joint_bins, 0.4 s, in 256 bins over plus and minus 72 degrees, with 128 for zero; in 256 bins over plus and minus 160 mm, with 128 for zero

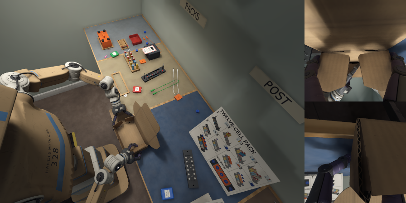R joints 9 14 -49 104 17 -63 -61, 424 -101 875, 63 18 -75, -14 98 12, 29, tips 0 -14 148, 0 31 148. L joints 54 33 -78 75 -46 12 -56, 407 99 881, 2 -72 -69, 100 4 0, 126, tips 0 77 144, 0 -79 143. Torso joints 603. Base. Camera 382 -319 1869, 24 44 -86, 90 -43 3

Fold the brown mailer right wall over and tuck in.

128 128 128 128 128 128 128 29 128 128 128 128 128 128 128 129 128 129 127 128 129 252 128 128 128 128 128 128 128 128 128 128
